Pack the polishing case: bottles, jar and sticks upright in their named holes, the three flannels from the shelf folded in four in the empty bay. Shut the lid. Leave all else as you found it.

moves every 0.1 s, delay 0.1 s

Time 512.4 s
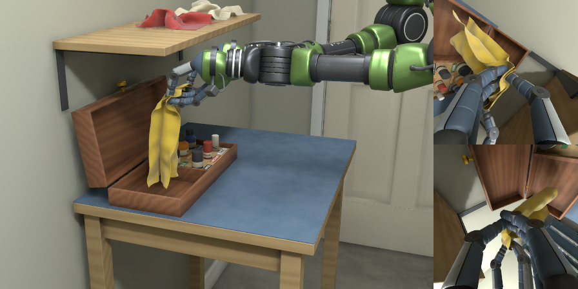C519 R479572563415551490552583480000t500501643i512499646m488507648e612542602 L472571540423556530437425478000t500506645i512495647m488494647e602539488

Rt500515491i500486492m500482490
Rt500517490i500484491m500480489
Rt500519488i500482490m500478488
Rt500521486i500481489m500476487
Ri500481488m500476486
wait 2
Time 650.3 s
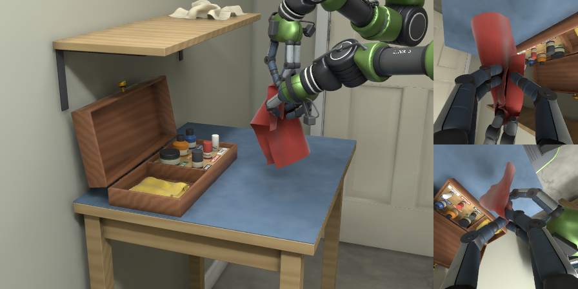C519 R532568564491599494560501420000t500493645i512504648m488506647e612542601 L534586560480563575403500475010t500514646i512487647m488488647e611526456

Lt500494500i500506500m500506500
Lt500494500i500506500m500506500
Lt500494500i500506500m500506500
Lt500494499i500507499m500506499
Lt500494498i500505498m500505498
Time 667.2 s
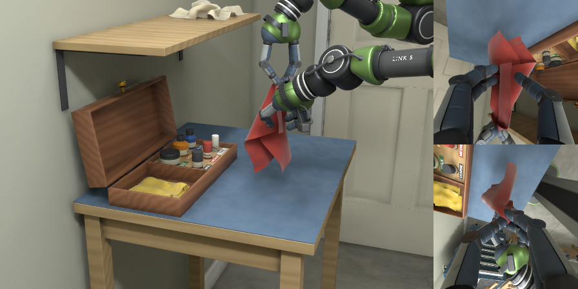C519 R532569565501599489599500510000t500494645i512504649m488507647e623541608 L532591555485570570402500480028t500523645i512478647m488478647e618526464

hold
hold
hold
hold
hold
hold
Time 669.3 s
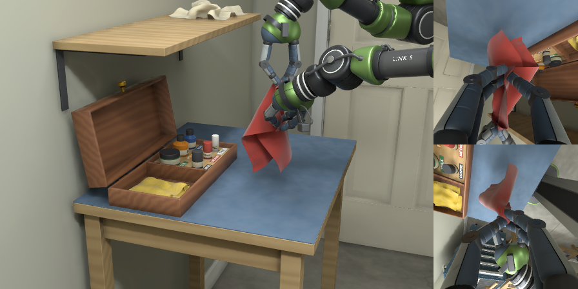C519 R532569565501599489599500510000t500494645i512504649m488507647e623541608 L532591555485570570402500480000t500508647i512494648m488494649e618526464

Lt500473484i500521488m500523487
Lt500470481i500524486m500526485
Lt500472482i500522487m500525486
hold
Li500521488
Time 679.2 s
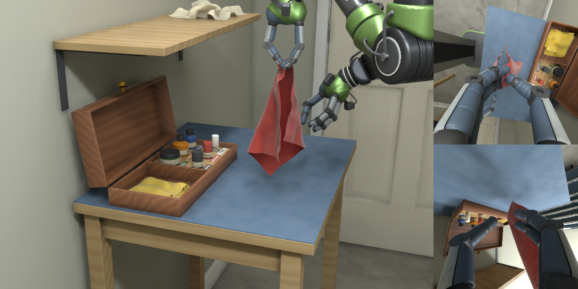C519 R557605598438570465549500413028t500477646i512522646m488522647e674521608 L534558561496598483403500523000t500504644i512499645m488495648e582542495

hold
hold
hold
hold
hold
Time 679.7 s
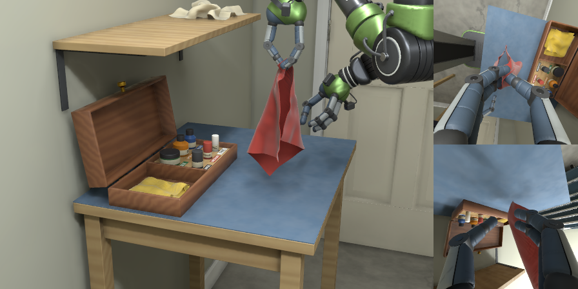C519 R557605598438570465549500413028t500477646i512522646m488522647e674521608 L534558561496598483403500523000t500504644i512499645m488495648e582542495

hold
hold
hold
hold
hold
L499499499498502503500
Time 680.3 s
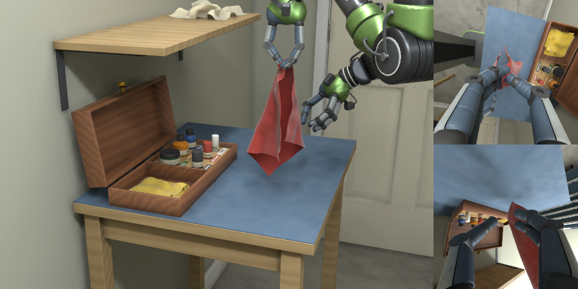C519 R557605598438570465549500413028t500477646i512522646m488522647e674521608 L534558561496598483403500523000t500504644i512499645m488495648e582542495

L498499499497504505500
L497499499495506508500
L496499499493508509500
L496499498492509510500
L495499498492510511500
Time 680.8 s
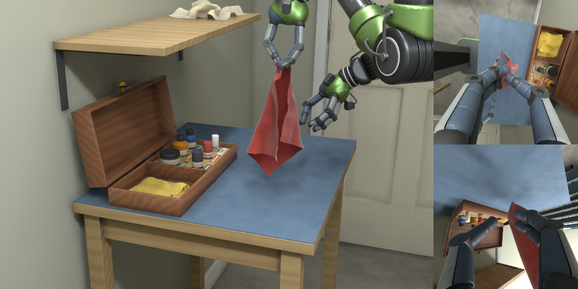C519 R557605598438570465549500413028t500477646i512522646m488522647e674521608 L532557560484596476406492532000t500504644i512499645m488495648e582542494

L495499498493510511500
L495499499493510511500
L495499499493510511500
L495499498493510511500
L495500498492510511500
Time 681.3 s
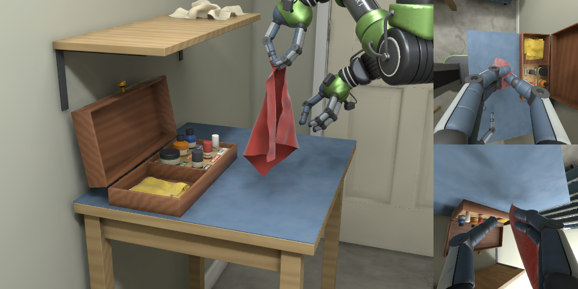C519 R557605598438570465549500413028t500477646i512522646m488522647e674521608 L529557560465588470414482547000t500504644i512499645m488495648e582541490

L495499498492509511500
L495499498492509511500t500475484
L495499498493510511500
L495500498493510511500
L495500498493510511500
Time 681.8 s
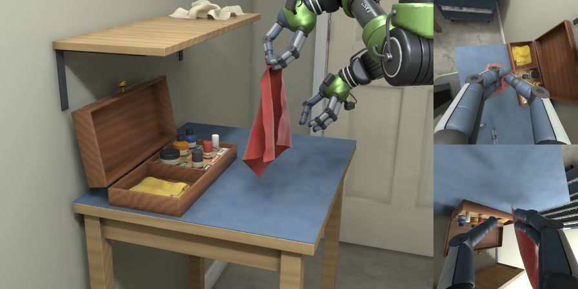C519 R557605598438570465549500413028t500477646i512522646m488522647e674521608 L527556559446577466425475561000t500504644i512500645m488495648e582541485

L495500498493510511500
L495499498492510511500
L495499498492509511500
L495499498492509511500
L495500498493510511500
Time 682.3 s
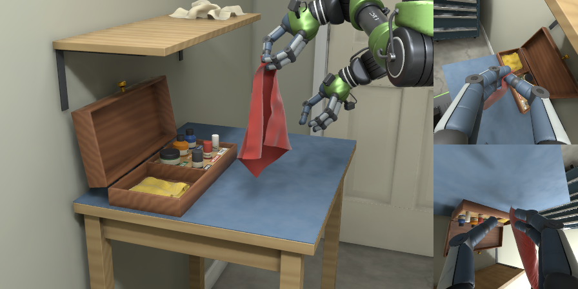C519 R557605598438570465549500413028t500477646i512522646m488522647e674521608 L524556558430563467439472574000t500503644i512500645m488495648e582540479

L495500498493510510500
L495500498493510510500
L495500498493510511500
L495500498493509511500
L495500498493508510500
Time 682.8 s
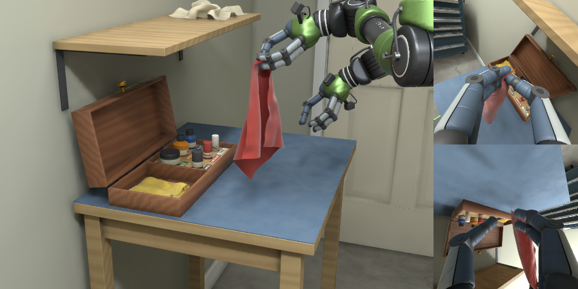C519 R557605598438570465549500413028t500477646i512522646m488522647e674521608 L521555558417548472456472585000t500503644i512500645m488495648e582538473

L496500498494507508500
L497500499496505506500
L498500499
L499500499499502501500
hold
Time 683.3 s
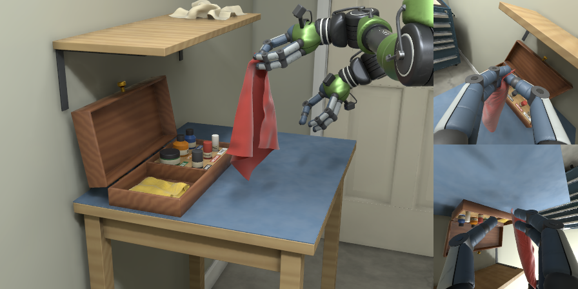C519 R557605598438570465549500413028t500477646i512522646m488522647e674521608 L520555557411539476464474590000t500503644i512500645m488495648e583537469

hold
hold
hold
hold
hold
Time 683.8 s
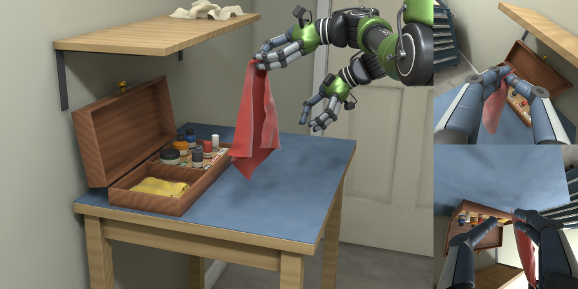C519 R557605598438570465549500413028t500477646i512522646m488522647e674521608 L520555557411539476464474590000t500503644i512500645m488495648e583537469

hold
hold
hold
hold
hold
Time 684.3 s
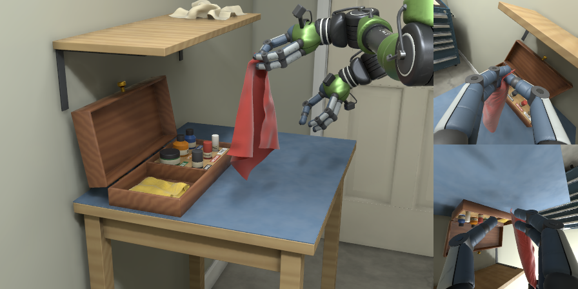C519 R557605598438570465549500413028t500477646i512522646m488522647e674521608 L520555557411539476464474590000t500503644i512500645m488495648e583537469

hold
hold
hold
hold
hold
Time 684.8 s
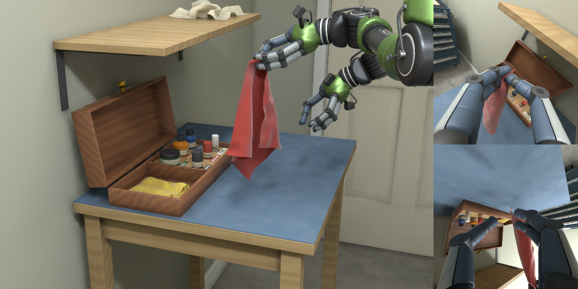C519 R557605598438570465549500413028t500477646i512522646m488522647e674521608 L520555557411539476464474590000t500503644i512500645m488495648e583537469

hold
hold
hold
hold
hold
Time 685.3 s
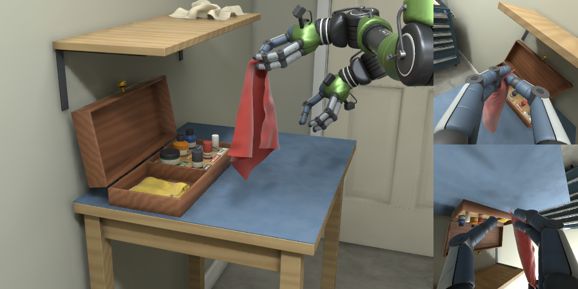C519 R557605598438570465549500413028t500477646i512522646m488522647e674521608 L520555557411539476464474590000t500503644i512500645m488495648e583537469

hold
L500499500502497498500
L500499501504494495500
L501499502506491492500
L501500502508489490500
